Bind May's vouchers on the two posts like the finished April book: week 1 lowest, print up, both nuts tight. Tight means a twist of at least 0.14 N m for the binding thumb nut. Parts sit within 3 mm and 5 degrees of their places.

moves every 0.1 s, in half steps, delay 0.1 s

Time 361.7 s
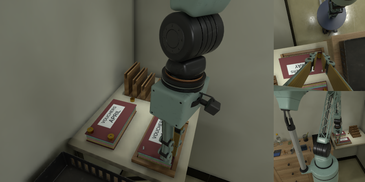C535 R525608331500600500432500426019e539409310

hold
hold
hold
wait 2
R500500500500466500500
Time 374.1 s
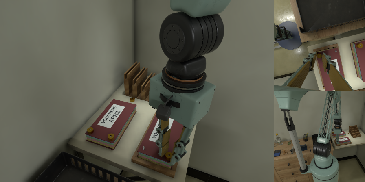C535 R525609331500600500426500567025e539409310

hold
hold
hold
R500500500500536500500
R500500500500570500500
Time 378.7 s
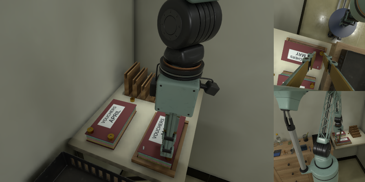C535 R523603337500600500478500402037e541406308

R465496606500440500500
R466500608502438501500
R466500608503438499500
R466498608504438500500
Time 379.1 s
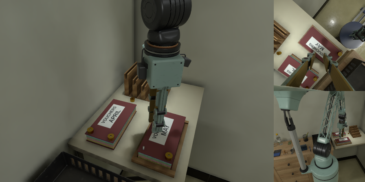C535 R515602359500600498523498403037e542411315

R463500609503438502500
R464500607503438502500
R464502607503438502500
R464502607505438503500
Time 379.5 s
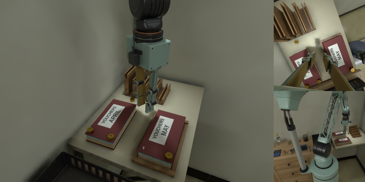C535 R508602382501600498565498424037e540419324

R466502608505440503500
R466506604506440501500
R468516593506446501500
R478542562505464503500
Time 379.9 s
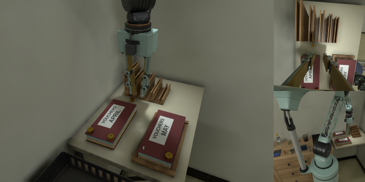C535 R500602405501600498592498460037e538429334

R491562530505484503500
R496564510
R499548502504500500500
R501524498
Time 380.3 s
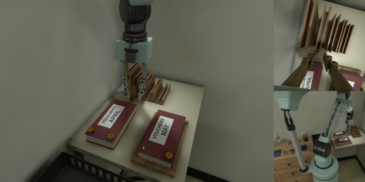C535 R498614411500600499596499471037e535440342

hold
R501500498
hold
R500502500
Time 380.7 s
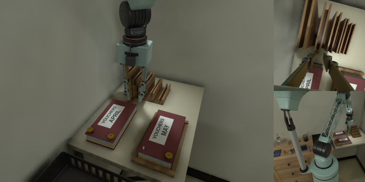C535 R498615411500600500596500471037e534441343

hold
R497500505500504500500
R493500512500508500500
R487500518500512500500
R486500519500514500500
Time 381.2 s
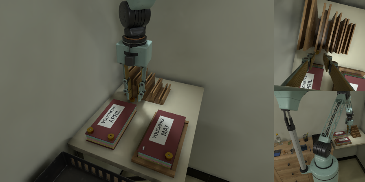C535 R498615412500600500595500468037e534442343

R489500514502510501500
R496500507502504501500
hold
hold
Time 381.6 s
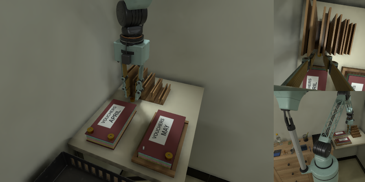C535 R495616415500600500592500462037e533444344

R499508502
R499518502
R498524503
R499522502
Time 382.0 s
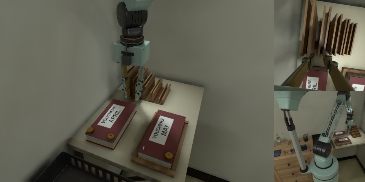C535 R495617415500600500592500462037e533445345

hold
R500504500
hold
R500500500500500500475
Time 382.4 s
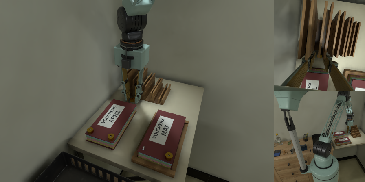C535 R495620415500600500592500462037e532447346

hold
hold
hold
hold
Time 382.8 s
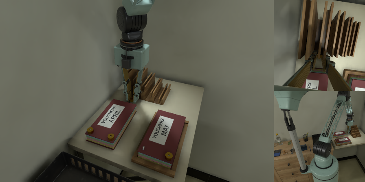C535 R495620415500600500592500462021e532447346

hold
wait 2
R500482500
R500460500
R501434491500490500500
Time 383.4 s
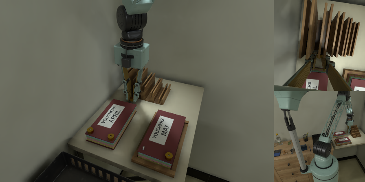C535 R495618415500600500592500462021e532447346

R502426482498474499500
R504446467498450499500
R507478455498430499500
R508502446498420499500
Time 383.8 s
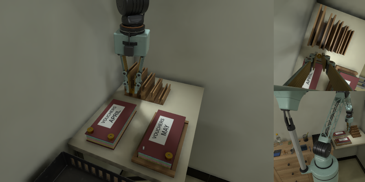C535 R496605410500600501599501488021e535436339

R507500443498418499500
R509498444498418499500
R509498444497418498500
R509498444497418498500
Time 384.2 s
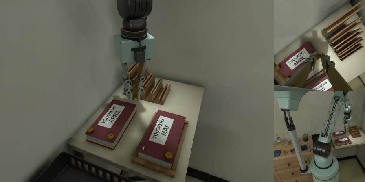C535 R497606400499600501591500540021e535430333

R508500446498418499500
R508498446498418499500
R509496444498418499500
R509500444498418499500
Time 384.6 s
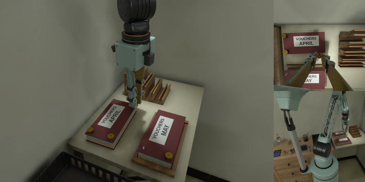C535 R499605386499600501544499590021e535425328

R508500446498418499500
R508498446498418499500
R509498444497416498500
R509498444497416498500
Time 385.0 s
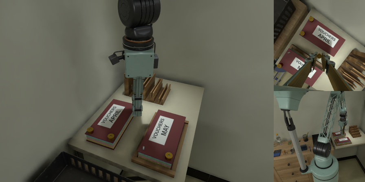C535 R501605375499600501484499599021e535420323

R509498444498416499500
R508498446498418499500
R509498444498418499500
R509498444498416499500
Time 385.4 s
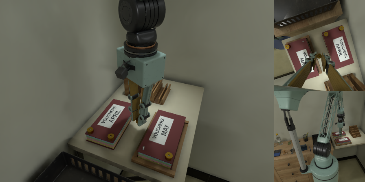C535 R502605364500600501435499576021e534416317

R509500444498416499500
R509500444497416498500
R509498444497416498500
R509496444498416499500
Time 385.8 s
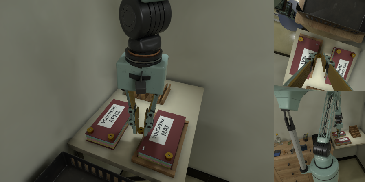C535 R504605351500600501401500515021e533413312

R509498447498420499500
R507500455498434499500
R504502467497450501500
R502504482497472501500
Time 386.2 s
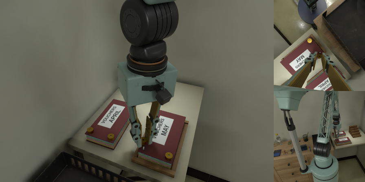C535 R506604340500600501408500461021e532409307

R501508494498490499500
R501506498498498499500
hold
hold
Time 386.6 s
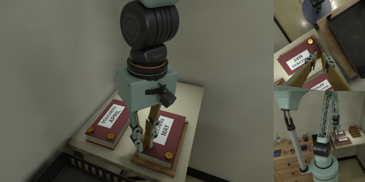C535 R506605338500600500412500453021e531410307

hold
R500506500
R500512500
R500510500
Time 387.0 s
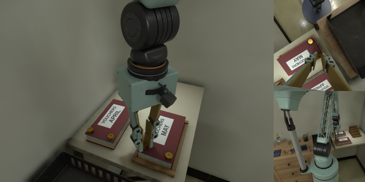C535 R506606338500600500412500453021e531410307

R501504498
hold
hold
R500504500
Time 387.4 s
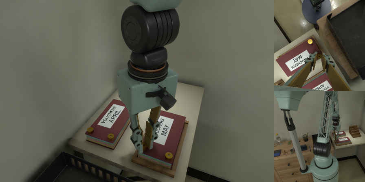C535 R506607338500600500412500453021e531411308

R500508500500506500500
R500508500500534500500
R500502500500566500500
R500502500500582500500
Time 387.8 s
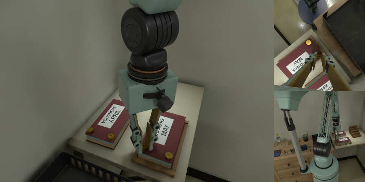C535 R506608338500600500405500469021e530412309

R500502500500584500500
R500502500500584500500
R500502500500584500500
R500502500500584500500
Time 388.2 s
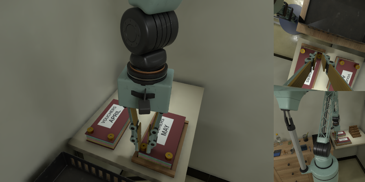C535 R506608338500600500405500531021e530412308

R500502500500584500500
R500502500500584500500
R500502500500584500500
R500502500500584500500
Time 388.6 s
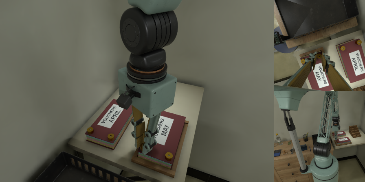C535 R506608338500600500441500580021e530412308

R502502501499584502500
R502502501499584502500
R502502501500584500500
R500502500501584498500
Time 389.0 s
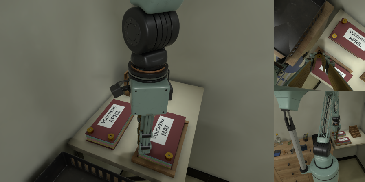C535 R506608339499600500499500600021e530412309

R500502500501584498500
R500502500500584500500
R500502500499584502500
R502502501499584502500
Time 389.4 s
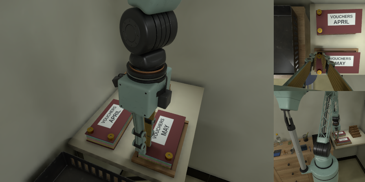C535 R506608339500600500557500582021e530412308

R502502501500584500500
R500502500500584500500
R500502500500584500500
R500502500500584500500
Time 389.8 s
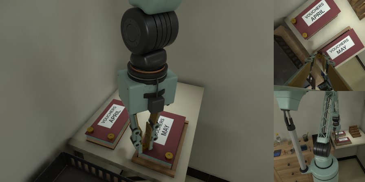C535 R506608339500600500594500533021e530412309

R500502500498584499500
R500502500500584500500
R500502500500584500500
R501502498500584500500
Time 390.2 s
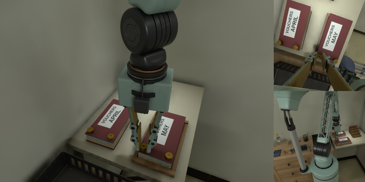C535 R506608339500600500596500472021e530412309

R500502500499584502500
R500502500499584502500
R500502500500584500500
R500502500500584500500
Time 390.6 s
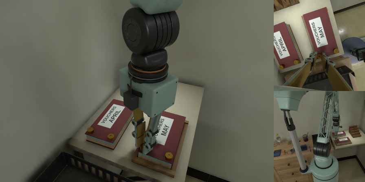C535 R506608339500600500561500421020e530412309

R500502500500584500500
R500502500500582500490
R500502500500584500500
R500502500500584500500
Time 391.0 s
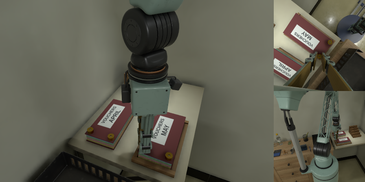C535 R506608339500600500503500400020e530412309

R500502500500582500500
R500502500500580500500
R500502500500572500510
R500502500500544500508
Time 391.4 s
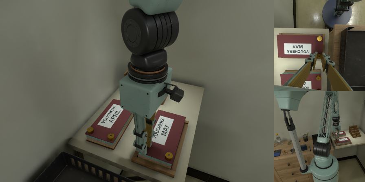C535 R506608338500600500445500416019e530412309

hold
hold
hold
hold
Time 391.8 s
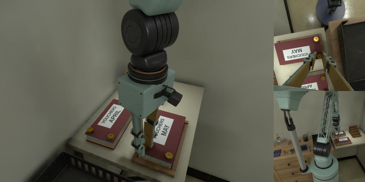C535 R507609338500600500435500424028e530412309

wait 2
R500498500500466500500
R500498500500432500500
R500498500500418500500
R500500500500418500500
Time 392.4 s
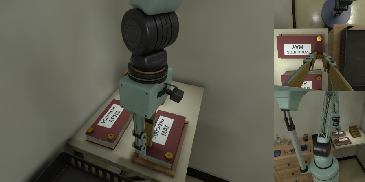C535 R506608338500600500455500410028e530412309

R500500500500418500500
R500500500500418500500
R499500502500418500500
R499500502500418500500
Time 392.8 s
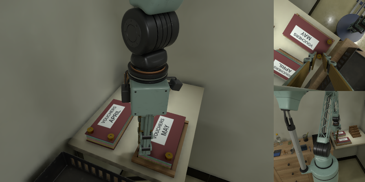C535 R506608338500600500516500401028e530412309

R500500500500418500500
R500500500500418500500
R500500500500418500500
R500500500500418500500
